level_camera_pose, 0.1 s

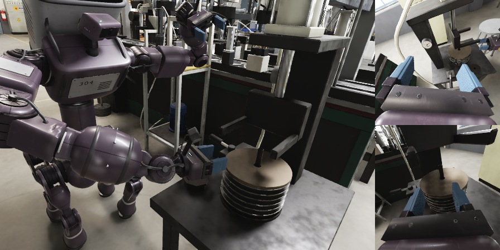R 102 366 561, 89 5 45, 45 0 -89, 60. L 103 49 991, 66 33 -68, -74 43 -51, 94. Camera 573, 2 43 90, 100 -6 0
R525592390589505545545500411060 L526512498566533432426543449094

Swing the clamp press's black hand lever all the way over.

R527594389589505545545501411060
